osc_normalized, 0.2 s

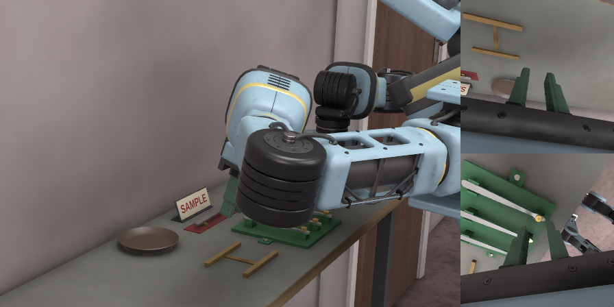R 396 -53 79, 2 1 -100, -78 -62 -2, 27. L 418 298 142, 29 4 -96, 0 100 4, 24. Base. Camera -168 1344 570, 48 -84 -27, -87 -50 3

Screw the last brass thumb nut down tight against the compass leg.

[0.040, 0.040, 0.180, 0.034, -0.109, 0.424, 0.27, 0.000, 0.000, 0.000, 0.000, 0.000, 0.000, 0.57, 0.000, 0.000, 0.000]
